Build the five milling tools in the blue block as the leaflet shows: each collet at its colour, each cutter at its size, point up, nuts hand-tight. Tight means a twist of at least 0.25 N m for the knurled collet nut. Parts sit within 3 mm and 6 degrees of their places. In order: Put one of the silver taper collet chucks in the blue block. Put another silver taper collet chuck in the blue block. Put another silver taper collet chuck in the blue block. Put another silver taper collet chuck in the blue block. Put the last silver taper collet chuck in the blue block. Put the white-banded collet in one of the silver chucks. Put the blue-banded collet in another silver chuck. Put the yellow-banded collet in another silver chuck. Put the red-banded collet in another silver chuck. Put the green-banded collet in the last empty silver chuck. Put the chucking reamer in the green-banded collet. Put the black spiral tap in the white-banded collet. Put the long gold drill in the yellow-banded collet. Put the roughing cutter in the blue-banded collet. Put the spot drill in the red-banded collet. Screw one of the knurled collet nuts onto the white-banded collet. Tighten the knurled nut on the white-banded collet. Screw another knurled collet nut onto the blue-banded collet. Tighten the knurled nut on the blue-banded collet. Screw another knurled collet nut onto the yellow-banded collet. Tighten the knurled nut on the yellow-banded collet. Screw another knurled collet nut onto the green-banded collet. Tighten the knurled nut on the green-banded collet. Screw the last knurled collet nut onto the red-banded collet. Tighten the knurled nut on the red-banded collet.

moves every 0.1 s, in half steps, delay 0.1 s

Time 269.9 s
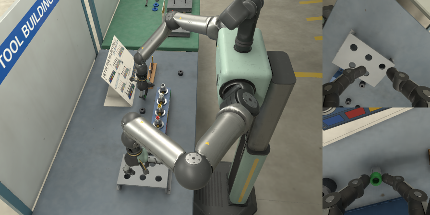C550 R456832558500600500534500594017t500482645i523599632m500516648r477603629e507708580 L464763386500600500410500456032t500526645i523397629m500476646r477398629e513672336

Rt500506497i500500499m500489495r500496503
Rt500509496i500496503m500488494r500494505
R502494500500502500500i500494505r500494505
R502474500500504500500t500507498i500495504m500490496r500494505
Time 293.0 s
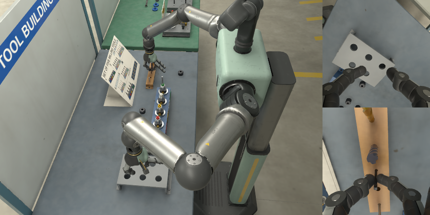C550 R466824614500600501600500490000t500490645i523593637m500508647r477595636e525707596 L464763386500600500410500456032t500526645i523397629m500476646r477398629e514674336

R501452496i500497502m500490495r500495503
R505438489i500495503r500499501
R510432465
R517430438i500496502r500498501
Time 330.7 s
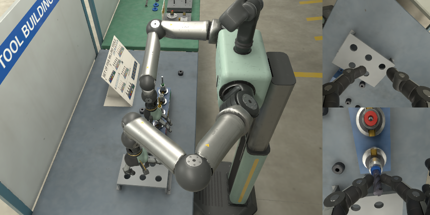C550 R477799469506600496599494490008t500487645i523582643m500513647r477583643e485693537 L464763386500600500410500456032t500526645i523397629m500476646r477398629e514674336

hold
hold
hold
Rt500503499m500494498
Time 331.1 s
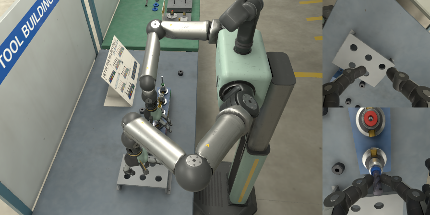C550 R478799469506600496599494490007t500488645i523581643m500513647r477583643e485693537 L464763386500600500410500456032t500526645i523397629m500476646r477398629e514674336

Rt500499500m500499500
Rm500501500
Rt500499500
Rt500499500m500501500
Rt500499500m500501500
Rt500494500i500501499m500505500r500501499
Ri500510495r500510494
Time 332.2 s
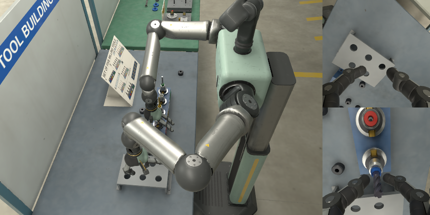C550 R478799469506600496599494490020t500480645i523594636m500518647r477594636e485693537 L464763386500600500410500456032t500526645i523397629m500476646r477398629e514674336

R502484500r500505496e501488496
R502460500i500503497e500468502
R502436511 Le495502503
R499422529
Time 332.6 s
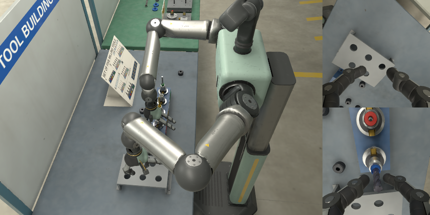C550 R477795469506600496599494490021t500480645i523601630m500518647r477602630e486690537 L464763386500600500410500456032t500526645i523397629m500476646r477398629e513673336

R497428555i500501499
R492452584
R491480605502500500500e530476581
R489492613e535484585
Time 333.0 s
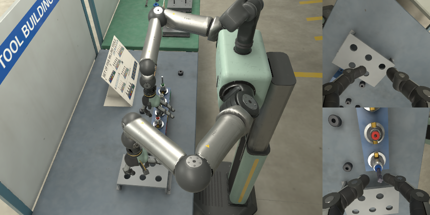C550 R476782480505600496599494490021t500480645i523602629m500518647r477602629e489681549 L464763386500600500410500456032t500526645i523397629m500476646r477398629e514674336

R490498611e538490579
R490500611501500502500
R493498607
R492498609
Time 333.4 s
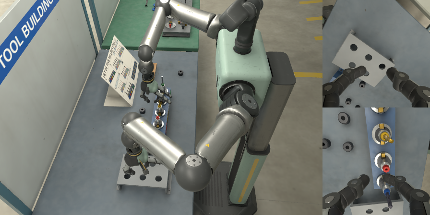C550 R473781507504600497599495490021t500480645i523602629m500518647r477602629e501679572 L464763386500600500410500456032t500526645i523397629m500476646r477398629e514674336

R490500611502500500500
R489500613503500503500e548496555
R490500609e548494549
R490498609
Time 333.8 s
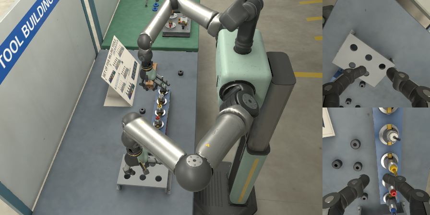C550 R471781527504600498599496490021t500480645i523602629m500518647r477602629e509678582 L464763386500600500410500456032t500526645i523397629m500476646r477398629e514674336

R492500609
R492498611501500502500
R490500609
R490500609503500503500e534500523
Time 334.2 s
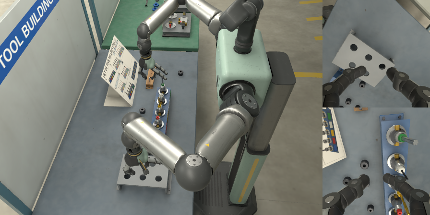C550 R468781551503600498599497490021t500480645i523602629m500518647r477602629e521679593 L464763386500600500410500456032t500526645i523397629m500476646r477398629e514674336

R491502607e527500517
R493508607e525506516
R492522601
R491538599503500503500e504530507
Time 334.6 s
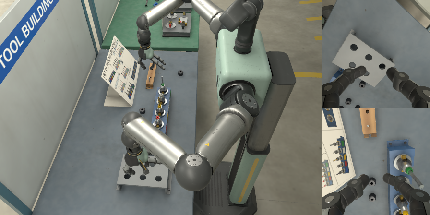C550 R465783577502600498599498490021t500480645i523602629m500518647r477602629e529681598 L464763386500600500410500456032t500526645i523397629m500476646r477398629e514674336

R494560585e495544503
R499580565e490558500
R499594539
R500600516
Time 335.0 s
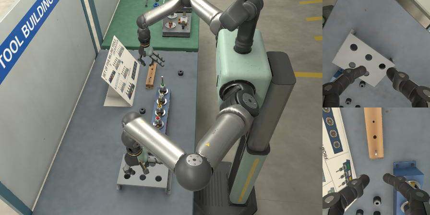C550 R463795592501600499600499490021t500480645i523602629m500518647r477602629e529689599 L464763386500600500410500456032t500526645i523397629m500476646r477398629e514674336

R501590502501500502500
R505570497
R503540497501500502500
R502514499
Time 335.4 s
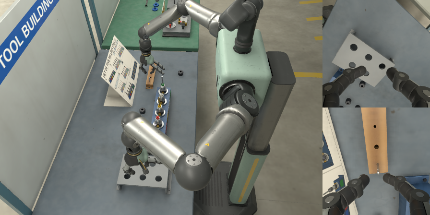C550 R463815594501600500600499490021t500480645i523602629m500518647r477602629e524699596 L464763386500600500410500456032t500526645i523397629m500476646r477398629e514674336

hold
hold
R502498499
hold
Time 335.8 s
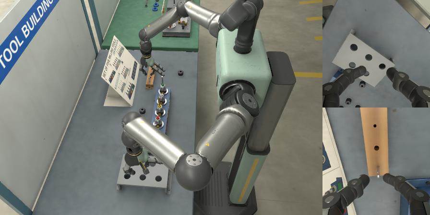C550 R463816594500600500600500490021t500480645i523602629m500518647r477602629e524699596 L464763386500600500410500456032t500526645i523397629m500476646r477398629e514674336

hold
R501498496
hold
hold
hold
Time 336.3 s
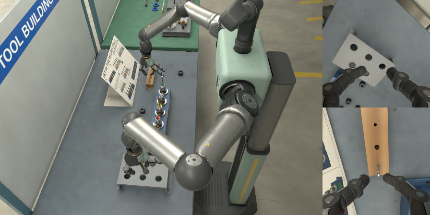C550 R463816594500600500600500490021t500480645i523602629m500518647r477602629e524699596 L464763386500600500410500456032t500526645i523397629m500476646r477398629e514674336

R506516493
R509534488
R509540490
R503534497
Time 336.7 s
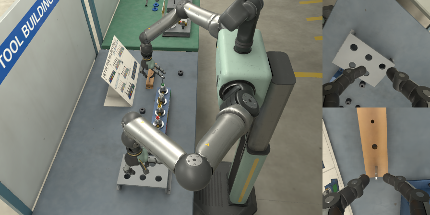C550 R464821593500600500600500490021t500480645i523602629m500518647r477602629e523701595 L464763386500600500410500456032t500526645i523397629m500476646r477398629e514674336

R502520499
hold
hold
hold
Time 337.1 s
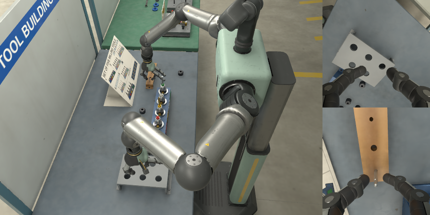C550 R464825592500600500600500490021t500480645i523602629m500518647r477602629e522704594 L464763386500600500410500456032t500526645i523397629m500476646r477398629e514674336

Rt500503499m500497499
Rt500506499m500494499
hold
Rt500505500m500495500
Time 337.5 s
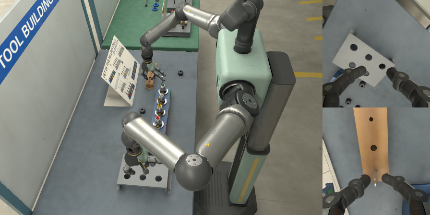C550 R464825592500600500600500490015t500483645i523602629m500515646r477602629e522704594 L464763386500600500410500456032t500526645i523397629m500476646r477398629e514674336

Rt500504500m500496500
Rt500504500m500496500
Rt500505500m500495500
Rm500495500
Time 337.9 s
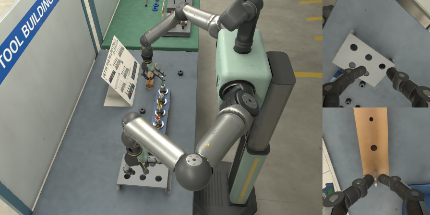C550 R464825592500600500600500490005t500488645i523602629m500510646r477602629e522704594 L464763386500600500410500456032t500526645i523397629m500476646r477398629e514674336

Rt500501500m500499500
Rt500503498i500499502m500494497r500498502
Rt500504498i500496504m500492496r500494505
Rt500506498i500494505m500491496
Rt500506498i500494505r500494505
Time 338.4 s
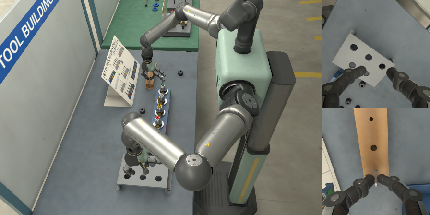C550 R464825592500600500600500490002t500489645i523599632m500509646r477598633e522704594 L464763386500600500410500456032t500526645i523397629m500476646r477398629e514674336

Ri500494505r500494505
Ri500494505r500494505
R502496499i500493505
R502486499
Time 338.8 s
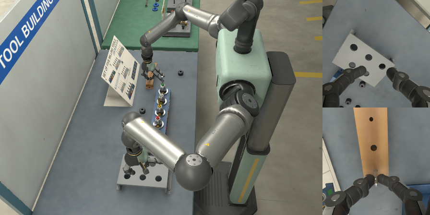C550 R464825592500600500600500491002t500489645i523593637m500509646r477592638e522704594 L464763386500600500410500456032t500526645i523397629m500476646r477398629e514674336

R500470500
R500450500i500497502
R502434499
R502414499
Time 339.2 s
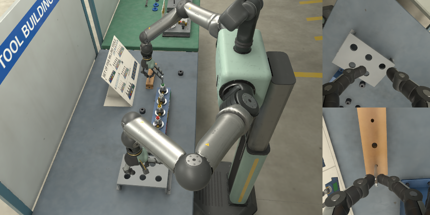C550 R464815592500600500600500490002t500489645i523588640m500509646r477591639e525699597 L464763386500600500410500456032t500526645i523397629m500476646r477398629e514674336

R503402497e520452511
R504396484e518452511
R508400469e517456508
R508410449
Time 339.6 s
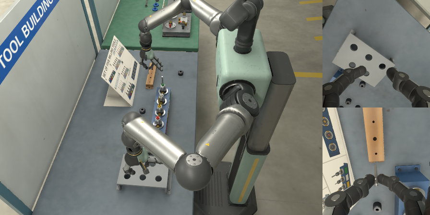C550 R464794589500600500600500490002t500489645i523587641m500509646r477591639e531689600 L464763386500600500410500456032t500526645i523397629m500476646r477398629e514674336

R511424431
R514440415
R517456405
R517468397
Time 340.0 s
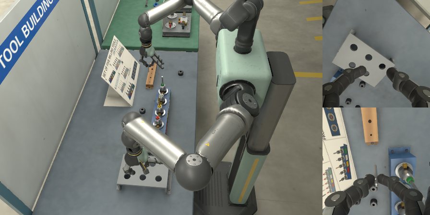C550 R467781575500600500600500490002t500489645i523587641m500509646r477591639e532685601 L464763386500600500410500456032t500526645i523397629m500476646r477398629e514674336

R515476397e466484479
R517482397e456472469
R518482393e455466466
R519484396e453476464
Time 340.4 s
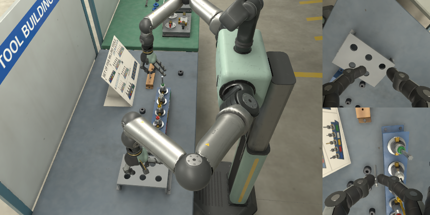C550 R471776550500600501600500490002t500489645i523587641m500509646r477591639e523679594 L464763386500600500410500456032t500526645i523397629m500476646r477398629e514674336

R519484396e448486459
R517484395e445488454
R517482395498500500500e444472441
R520484394e446466435
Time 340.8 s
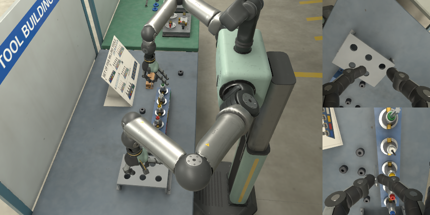C550 R474773530500600501600500490002t500489645i523587641m500509646r477591639e515676587 L464763386500600500410500456032t500526645i523397629m500476646r477398629e514674336

R519484396e447474432
R519488396e447486430
R519496398e447496423
R518514401e447512421
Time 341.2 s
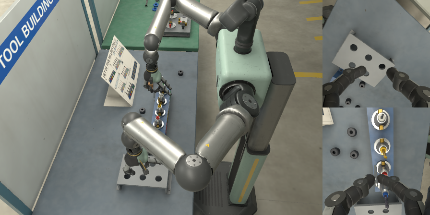C550 R477771507500600501599500490002t500489645i523587641m500509646r477591639e503671573 L464763386500600500410500456032t500526645i523397629m500476646r477398629e514674336

R516532415498500500500e455522431
R511540445
R506540477
R505526495
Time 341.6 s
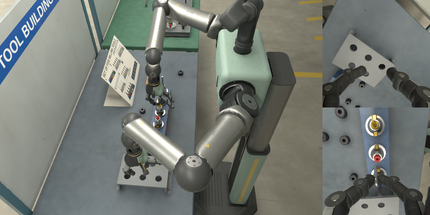C550 R480779491500600501599500490002t500489645i523587641m500509646r477591639e493676557 L464763386500600500410500456032t500526645i523397629m500476646r477398629e514674336

hold
hold
hold
hold
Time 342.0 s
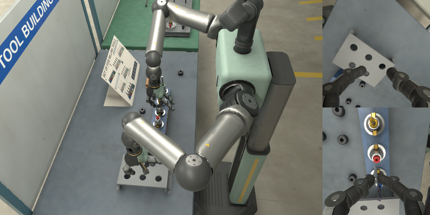C550 R480780492500600500599500490002t500489645i523587641m500509646r477591639e493677557 L464763386500600500410500456032t500526645i523397629m500476646r477398629e514674336

hold
R501498504
hold
hold
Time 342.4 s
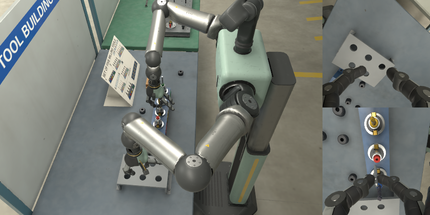C550 R480780492500600500600500490002t500489645i523587641m500509646r477591639e493677557 L464763386500600500410500456032t500526645i523397629m500476646r477398629e514674336

hold
hold
R504522501499500496500
R504544501499500494500
R504546501499500496500
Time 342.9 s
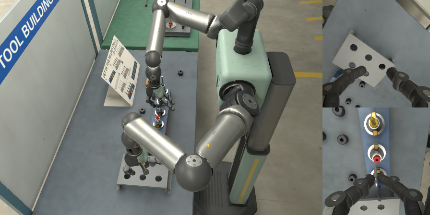C550 R480782492501600500599499490002t500489645i523587641m500509646r477591639e493678557 L464763386500600500410500456032t500526645i523397629m500476646r477398629e514674336

R504534501
R504518501
hold
R503498503
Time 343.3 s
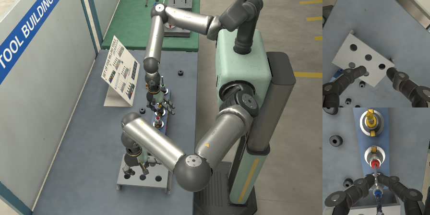C550 R480790491503600500599497490002t500489645i523587641m500509646r477591639e491683556 L464763386500600500410500456032t500526645i523397629m500476646r477398629e514674336

hold
hold
hold
hold
R502500500
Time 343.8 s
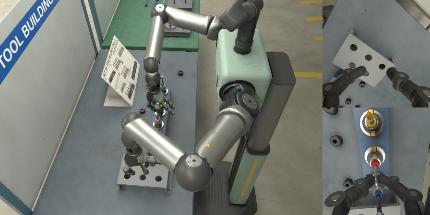C550 R480790492503600500599497490002t500489645i523587641m500509646r477591639e491683556 L464763386500600500410500456032t500526645i523397629m500476646r477398629e514674336

R502502499
R504504501
R503504503
R501504502
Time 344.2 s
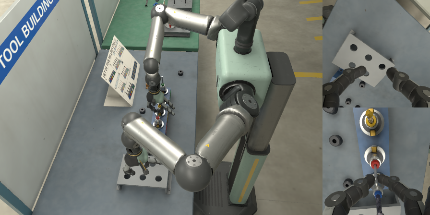C550 R480791491503600500599497490002t500489645i523587641m500509646r477591639e491684555 L464763386500600500410500456032t500526645i523397629m500476646r477398629e514674336

R501504502
R504504501
R504504501
R501506502
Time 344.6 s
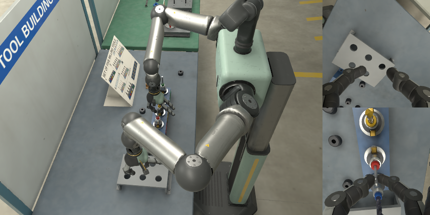C550 R480792491503600500599497490002t500489645i523587641m500509646r477591639e491685555 L464763386500600500410500456032t500526645i523397629m500476646r477398629e514674336

R501508502
R504510501
R504510501
R501508502
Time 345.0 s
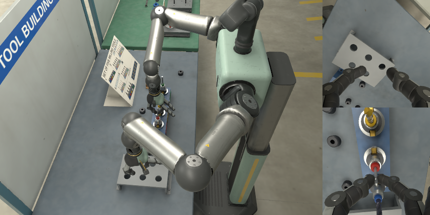C550 R481794491503600500599497490002t500489645i523587641m500509646r477591639e491686555 L464763386500600500410500456032t500526645i523397629m500476646r477398629e514674336

R501508502
R502510500
R502510500
R503508503
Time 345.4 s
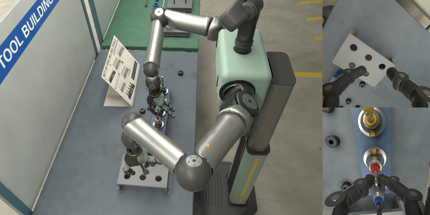C550 R480796491503600500599497490002t500489645i523587641m500509646r477591639e490688555 L464763386500600500410500456032t500526645i523397629m500476646r477398629e514674336

R503508503
R503508503
R504510501
R502510500
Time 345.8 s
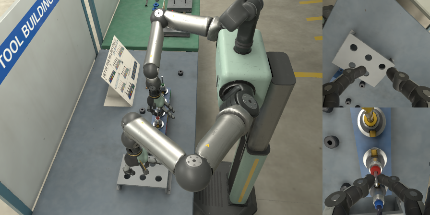C550 R480798491503600500599497490002t500489645i523587641m500509646r477591639e490689555 L464763386500600500410500456032t500526645i523397629m500476646r477398629e514674336

R501506502
R501502502
hold
hold
Rt500503499m500496499
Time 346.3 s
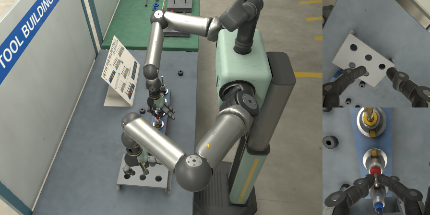C550 R480800491503600500599497490002t500489645i523587641m500509646r477591639e490690554 L464763386500600500410500456032t500526645i523397629m500476646r477398629e514674336

Rt500499500m500499500
Rm500501500
Rt500499500
Rt500499500m500501500
Rt500499500m500501500
Rt500495500m500504500
Rt500496500
Ri500505497r500504497
